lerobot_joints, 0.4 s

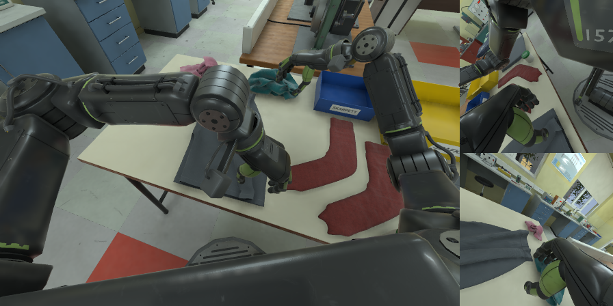R joints 46 45 -18 94 74 -75 -13, 563 -264 158, 15 22 -96, 79 56 25, 52, tips 15 14 125, 21 80 126, 4 81 126, -12 81 122, -27 83 110. L joints 88 9 -79 120 91 -72 1, 246 -94 151, 9 13 -99, 32 94 16, 52, tips 15 -13 124, 21 -80 125, 4 -80 125, -13 -81 122, -28 -83 109. Torso joints 336. Base. Head -8 56. Camera 93 -13 512, 55 -8 -83, -14 -99 0
{"right_j1.pos": 45.5, "right_j2.pos": 44.6, "right_j3.pos": -17.8, "right_j4.pos": 93.5, "right_j5.pos": 74.1, "right_j6.pos": -75.2, "right_j7.pos": -12.9, "right_grip.pos": 54, "right_thumb_x.pos": 14.8, "right_thumb_y.pos": 13.6, "right_thumb_z.pos": 124.7, "right_index_x.pos": 21.0, "right_index_y.pos": 80.2, "right_index_z.pos": 125.9, "right_middle_x.pos": 3.9, "right_middle_y.pos": 80.7, "right_middle_z.pos": 125.6, "right_ring_x.pos": -12.4, "right_ring_y.pos": 80.7, "right_ring_z.pos": 121.6, "right_little_x.pos": -27.4, "right_little_y.pos": 82.7, "right_little_z.pos": 109.5, "left_j1.pos": 88.1, "left_j2.pos": 9.4, "left_j3.pos": -78.7, "left_j4.pos": 119.9, "left_j5.pos": 90.5, "left_j6.pos": -72.5, "left_j7.pos": 1.2, "left_grip.pos": 54, "left_thumb_x.pos": 14.9, "left_thumb_y.pos": -13.3, "left_thumb_z.pos": 124.3, "left_index_x.pos": 20.9, "left_index_y.pos": -80.4, "left_index_z.pos": 124.9, "left_middle_x.pos": 4.0, "left_middle_y.pos": -80.3, "left_middle_z.pos": 125.2, "left_ring_x.pos": -12.7, "left_ring_y.pos": -80.7, "left_ring_z.pos": 121.8, "left_little_x.pos": -27.6, "left_little_y.pos": -82.6, "left_little_z.pos": 109.2, "t1.pos": 335.7, "forward.pos": 0.0, "left.pos": 0.0, "turn_left.pos": 0.0, "pan.pos": -7.9, "tilt.pos": 55.9}

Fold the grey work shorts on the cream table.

{"right_j1.pos": 45.4, "right_j2.pos": 44.8, "right_j3.pos": -17.6, "right_j4.pos": 93.3, "right_j5.pos": 74.3, "right_j6.pos": -75.1, "right_j7.pos": -13.2, "right_grip.pos": 54, "right_thumb_x.pos": 14.9, "right_thumb_y.pos": 13.4, "right_thumb_z.pos": 124.7, "right_index_x.pos": 20.9, "right_index_y.pos": 80.4, "right_index_z.pos": 125.9, "right_middle_x.pos": 4.0, "right_middle_y.pos": 80.8, "right_middle_z.pos": 125.6, "right_ring_x.pos": -12.4, "right_ring_y.pos": 80.9, "right_ring_z.pos": 121.6, "right_little_x.pos": -27.3, "right_little_y.pos": 82.9, "right_little_z.pos": 109.5, "left_j1.pos": 88.1, "left_j2.pos": 9.1, "left_j3.pos": -78.8, "left_j4.pos": 119.6, "left_j5.pos": 90.5, "left_j6.pos": -72.5, "left_j7.pos": 1.2, "left_grip.pos": 54, "left_thumb_x.pos": 15.0, "left_thumb_y.pos": -13.1, "left_thumb_z.pos": 124.3, "left_index_x.pos": 20.9, "left_index_y.pos": -80.6, "left_index_z.pos": 124.9, "left_middle_x.pos": 4.0, "left_middle_y.pos": -80.4, "left_middle_z.pos": 125.2, "left_ring_x.pos": -12.7, "left_ring_y.pos": -80.8, "left_ring_z.pos": 121.8, "left_little_x.pos": -27.6, "left_little_y.pos": -82.8, "left_little_z.pos": 109.2, "t1.pos": 335.7, "forward.pos": 19.4, "left.pos": 64.4, "turn_left.pos": -12.6, "pan.pos": -7.9, "tilt.pos": 55.8}
